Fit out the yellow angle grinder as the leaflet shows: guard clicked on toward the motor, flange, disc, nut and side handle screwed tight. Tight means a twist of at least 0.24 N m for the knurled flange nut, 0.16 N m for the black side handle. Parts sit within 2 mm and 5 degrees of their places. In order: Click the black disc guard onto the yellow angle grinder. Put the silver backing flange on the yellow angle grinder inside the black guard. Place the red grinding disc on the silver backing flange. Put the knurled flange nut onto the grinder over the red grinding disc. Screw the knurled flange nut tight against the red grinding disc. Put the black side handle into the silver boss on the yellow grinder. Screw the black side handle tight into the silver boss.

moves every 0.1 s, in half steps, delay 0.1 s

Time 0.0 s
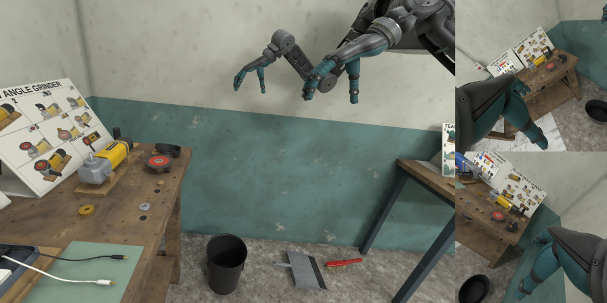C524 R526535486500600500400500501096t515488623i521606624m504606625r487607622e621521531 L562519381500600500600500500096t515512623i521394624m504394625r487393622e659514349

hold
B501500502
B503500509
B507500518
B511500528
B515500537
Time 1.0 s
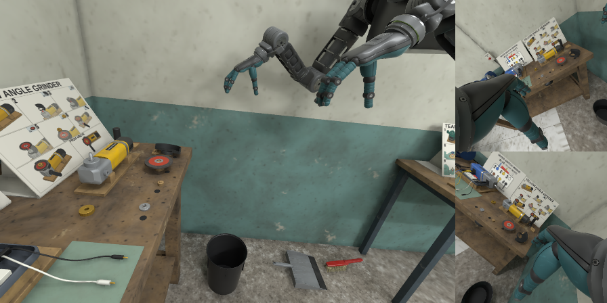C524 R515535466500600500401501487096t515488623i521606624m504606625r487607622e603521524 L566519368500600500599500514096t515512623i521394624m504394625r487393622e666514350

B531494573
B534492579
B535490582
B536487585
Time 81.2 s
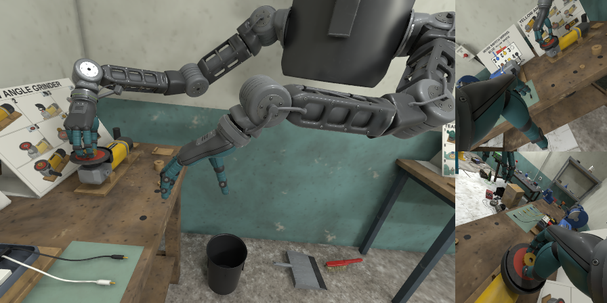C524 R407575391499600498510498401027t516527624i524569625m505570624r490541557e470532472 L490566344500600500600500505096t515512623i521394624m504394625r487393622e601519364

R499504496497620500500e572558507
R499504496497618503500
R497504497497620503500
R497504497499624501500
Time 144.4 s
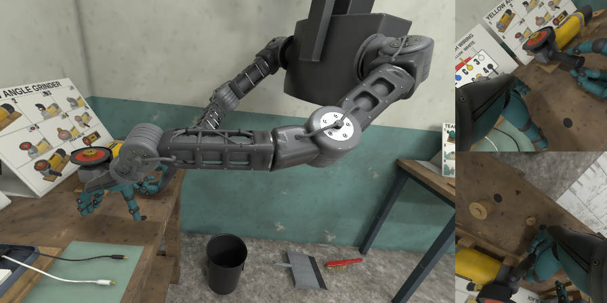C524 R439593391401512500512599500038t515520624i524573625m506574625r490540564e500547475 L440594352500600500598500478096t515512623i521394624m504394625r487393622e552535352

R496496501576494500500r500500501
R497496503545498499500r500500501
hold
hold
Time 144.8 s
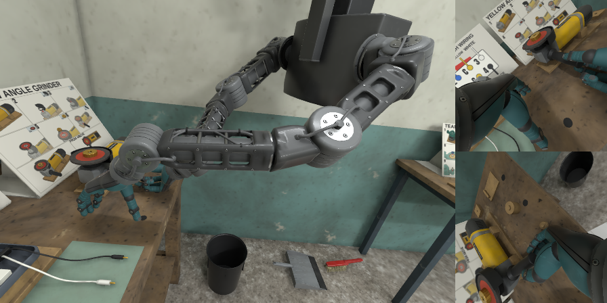C524 R439593391401512502511589544037t515521624i524573625m506573625r490540566e506535455 L440594352500600500598500478096t515512623i521394624m504394625r487393622e552535352

hold
hold
hold
R500498500t500504500i500495500m501495500
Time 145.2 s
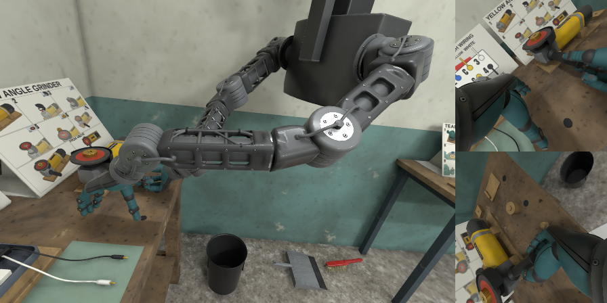C524 R439593391401512502512589544037t515521624i524573625m506573625r490540566e507535454 L440594352500600500598500478096t515512623i521394624m504394625r487393622e552535352

R501496501
R501496501497500500500t500504500i500495500m500495500
Rt500504500i500495500m500495500
Ri500495500m500495500
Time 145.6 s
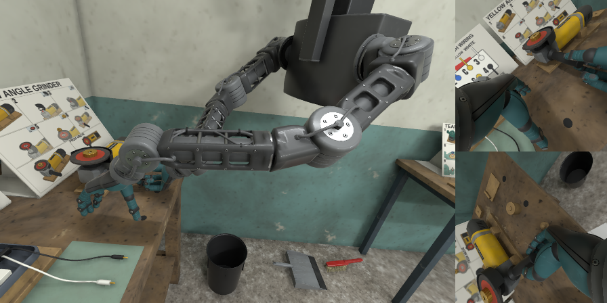C524 R439592391401512502512590543027t515525624i524567626m506567625r490540566e506535455 L440594352500600500598500478096t515512623i521394624m504394625r487393622e552535352

Rt500504500i500494500m500495500
Rt500499500i500494500m500499500
R500502500494500500500i500494500
R499500499473502500500t500508498i499496499m500495498
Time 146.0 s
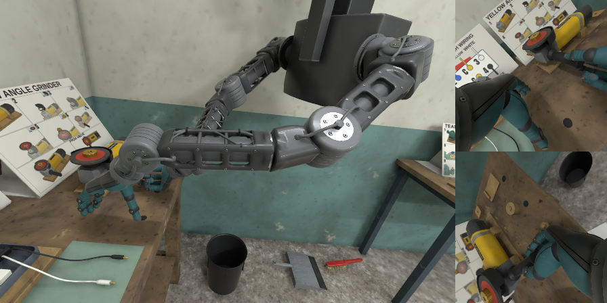C524 R439592391401512502512590543022t515525625i524561626m507564626r490540566e506535456 L440594352500600500598500478096t515512623i521394624m504394625r487393622e552535352

R499500499445506502500t502524493i498491496m499488495r500500497
R497500500414510501500t503530490i497488495m499486494
R499502499392512502500t504531488i497486494m499484493r500500497e450536617
R500502500381514501500t503528490i497487495m499485494r500500497
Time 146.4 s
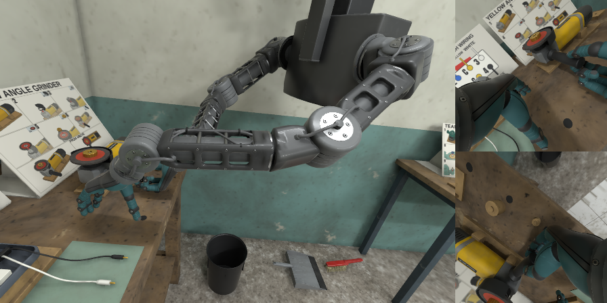C524 R439592391401512502512599499018t515529624i524560625m506563625r490540563e498539468 L440594352500600500598500478096t515512623i521394624m504394625r487393622e552535352

R499502499378514501500t504531487i497485493m499484492r500500497
R499502499378514501500t504535485i497483493m499482492r500500497
R497500497381514501500t505536483i497482492m500481491r500501497
R497500497392512502500
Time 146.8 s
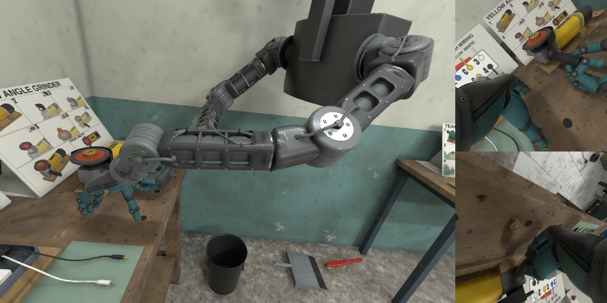C524 R439593391401512502506565424017t515529624i524560625m505563625r490540560e495549490 L440594352500600500598500478096t515512623i521394624m504394625r487393622e552535352

R499500499405510504500r500501498
R499500499414510504500e552546515
R499500501418510503500t504537483i496483493m497482492r500501498
R499502501421510503500
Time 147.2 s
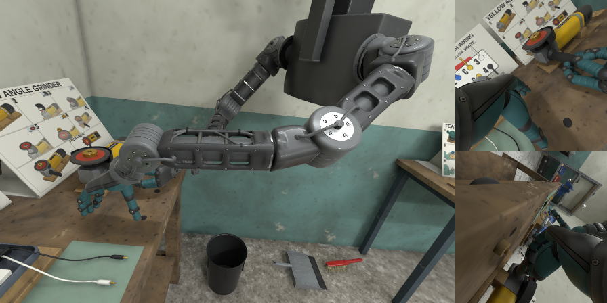C524 R439593390401512501499505400017t515529624i524560625m508562624r490542557e505560499 L440594352500600500598500478096t515512623i521394624m504394625r487393622e552535352

R497502503421512500500
R499502501416512501500
R497502503414512501500
R497502503414514501500
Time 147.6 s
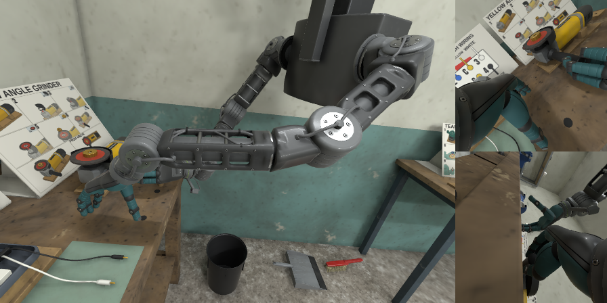C524 R439593390401512500494450413017t515529624i523560625m505562624r490542556e512564494 L440594352500600500598500478096t515512623i521394624m504394625r487393622e552535352

R497504503419514498500
R498504504436512499500e520474410
R498504504466508499500
hold
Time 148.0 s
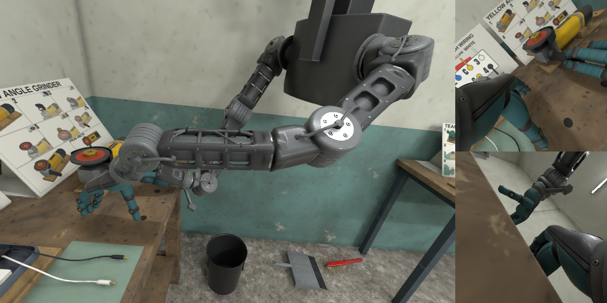C524 R439592390401511500491415449017t515528624i523559625m505562624r490542556e516561477 L440594352500600500598500478096t515512623i521394624m504394625r487393622e552535352

hold
hold
R500504508t503532487i499487495m501487495r500501500
R500502511506502497500t501513497i500495499m501495499
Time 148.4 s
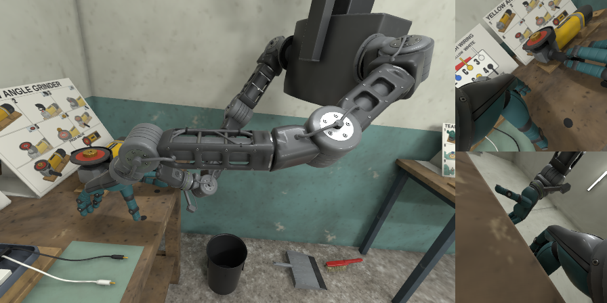C524 R439592390401511501491414450017t515528624i523559625m505562624r490542556e516559474 L440594352500600500598500478096t515512623i521394624m504394625r487393622e552535352

R500504511527500497500t500499500i499501500m500501500r500499500e477508552
R500504508554496496500t499497500i499503500m499503500r500499500
R497504508578494496500t498495499i499504499m499505500
R497504506591492498500t499493499i500507499m500509500r500499504
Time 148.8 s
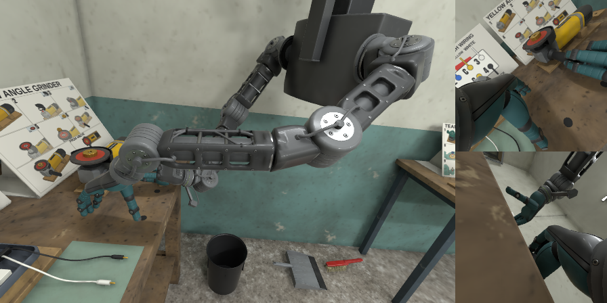C524 R439593391401512501491428431023t516526624i523564625m505565624r490542556e513561483 L440594352500600500598500478096t515512623i521394624m504394625r487393622e552535352

R499502501593490498500t500496500i500507500m501510501r500499505
R499500499589488499500t500499500i500506500m501506501r500499505e474492551
R500498497585488500500t500501501i501502501m501499501r500499506
R500498497584488499500t500502500i501499500e465476516
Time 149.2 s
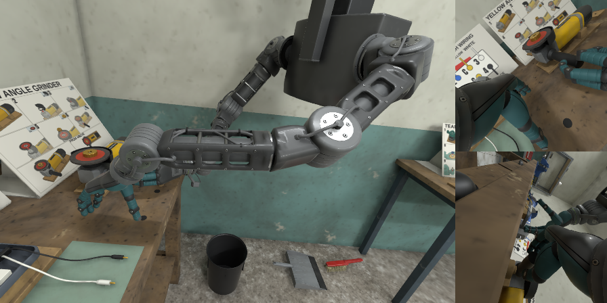C524 R438593391401512502496483402037t515521624i523572625m506574625r490541561e507561497 L440594353500600500598500478096t515512623i521394624m504394625r487393622e552535352

R500498497582490497500
R500498497584490499500i500499500r500500502
R500500500593488498500r500500501
R501500501605488498500
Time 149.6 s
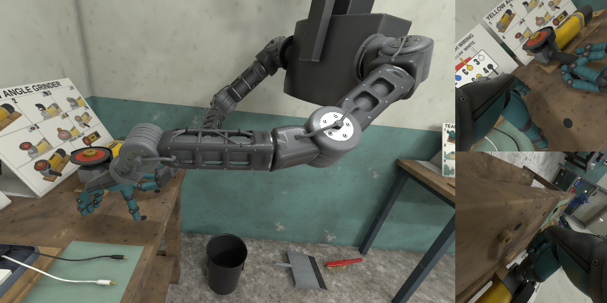C524 R438593391401511502503540408033t515523624i524571625m506571625r490540566e500555498 L440594352500600500598500478096t515512623i521394624m504394625r487393622e552535352

R500500500612488497500
R500500500615488497500
R501500501616488496500
R501500501615488497500
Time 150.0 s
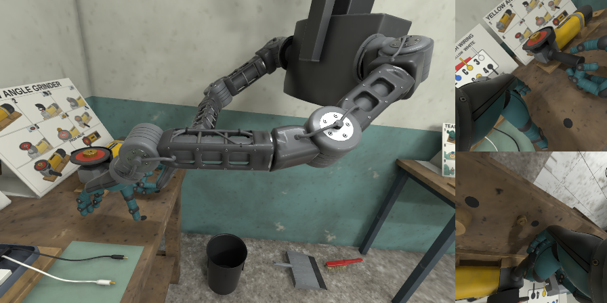C524 R438593391401511501510592463033t515523624i524571625m506571625r490540566e493544484 L440594352500600500598500478096t515512623i521394624m504394625r487393622e552535352

R501498499599490498500
R501496499579492497500
R500498503548496499500
R500498503521500499500
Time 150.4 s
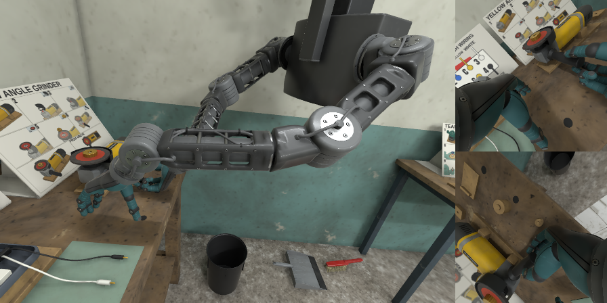C524 R439592391401512501512596527033t515523624i524571625m506571625r490540566e499536464 L440594352500600500598500478096t515512623i521394624m504394625r487393622e552535352

hold
R500500500
hold
Rt500504500i500495500m500495500
R500500500
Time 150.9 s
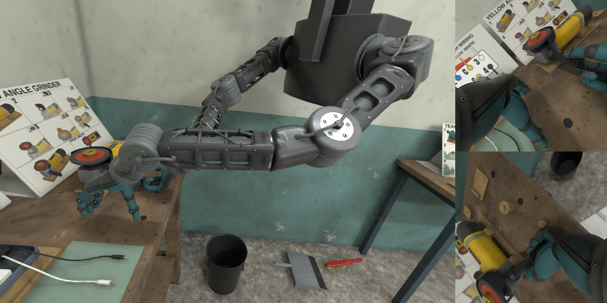C524 R439592391401512502512594531033t515523624i524571625m506571625r490540566e501535460 L440594352500600500598500478096t515512623i521394624m504394625r487393622e552535352

R499500501497500500500t500504500i500495500m500495500
Rt500503500i500495500m500495500
R499500501t500504500i500495500m500495500
R500500500499500501500t500499500i500494500m500499500
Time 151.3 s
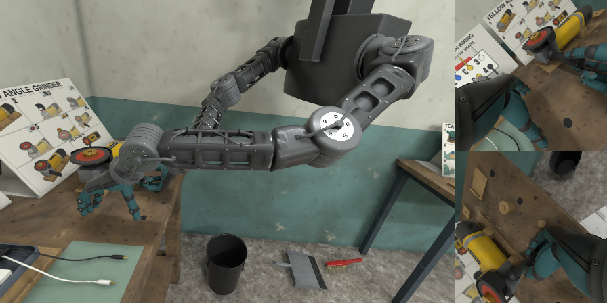C524 R438592391401512502512595530023t515527624i524565626m506565626r490540566e501535461 L440594352500600500598500478096t515512623i521394624m504394625r487393622e552535352

Ri500494500
Rt500507499i499497499m500496498
R499498499486502499500t502522494i498492497m500489496r500501498
R499500499462504500500t503530490i497488495m500485494r500500497
